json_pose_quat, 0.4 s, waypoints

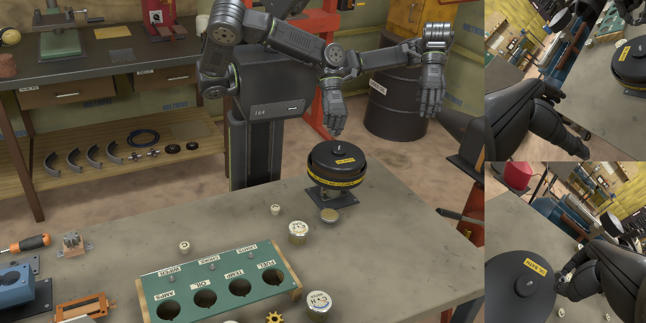R 413 65 247, -2 -3 -100, 99 -11 -1, 3, tips 13 28 104, 13 49 105, 6 38 53, -8 36 48, -18 35 43. L 415 328 291, 0 -1 -100, -90 43 0, 81, tips 13 7 104, 18 -86 105, 3 -86 105, -11 -86 102, -23 -84 88. Base. Camera 1315 -452 850, -79 22 -57, 27 96 0
{"right": {"position": [0.413, 0.065, 0.247], "rotation": [0.004, 0.744, 0.667, -0.015], "gripper": 0.003, "thumb": [0.013, 0.028, 0.104], "index": [0.013, 0.049, 0.105], "middle": [0.006, 0.038, 0.053], "ring": [-0.008, 0.036, 0.048], "little": [-0.018, 0.035, 0.043]}, "left": {"position": [0.415, 0.328, 0.291], "rotation": [0.002, 0.532, -0.847, 0.003], "gripper": 0.081, "thumb": [0.013, 0.007, 0.104], "index": [0.018, -0.086, 0.105], "middle": [0.003, -0.086, 0.105], "ring": [-0.011, -0.086, 0.102], "little": [-0.023, -0.084, 0.088]}, "base": [0.000, 0.000, 0.000]}

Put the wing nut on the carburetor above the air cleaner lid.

{"right": {"position": [0.408, 0.094, 0.213], "rotation": [0.003, 0.727, 0.687, -0.013], "gripper": 0.000, "thumb": [0.014, 0.037, 0.101], "index": [0.015, 0.039, 0.102], "ring": [-0.008, 0.036, 0.047]}, "left": {"gripper": 0.080, "thumb": [0.013, 0.007, 0.105], "little": [-0.024, -0.085, 0.088]}}
